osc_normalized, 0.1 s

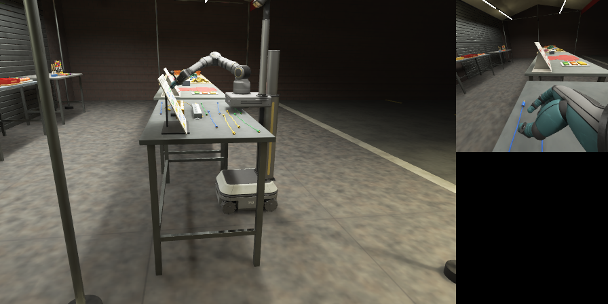R 619 -127 958, 73 -14 -67, -19 -98 0, 14, tips 13 21 105, 13 57 106, 6 37 63. Base. Camera 527 2264 1203, -15 -94 -31, -99 15 2

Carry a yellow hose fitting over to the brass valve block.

[-0.037, -0.036, -0.022, -0.062, 0.097, 0.090, 0.66, 0.000, 0.000, 0.000, 0.000, 0.000, 0.000, 0.000, 0.000, 0.000, 0.000, 0.000, 0.000]
